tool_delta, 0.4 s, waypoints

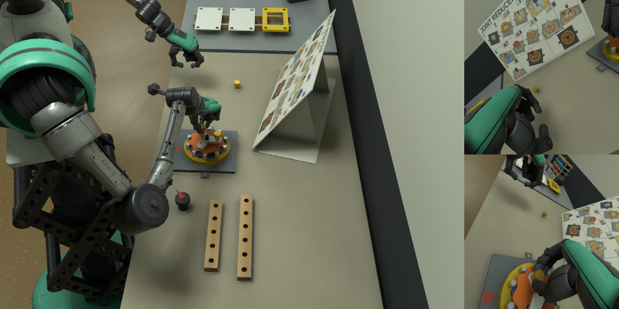R -87 972 1061, 1 100 3, 47 -3 88, 13, tips 15 32 124, 24 60 125, 6 60 124, -10 41 57, -22 41 52. L -144 951 1316, 1 100 0, -100 1 4, 11, tips 17 -28 106, 17 -66 108, 6 -44 74, -10 -40 66, -21 -39 59. Base. Camera 1051, 0 72 70, 100 0 0

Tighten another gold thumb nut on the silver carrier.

R498501499499496600487t501507498i499496499m500498499r500502499l500501499 L500500500500500500501t501500500i500500501m500500499r500500500l500500500 B500500500
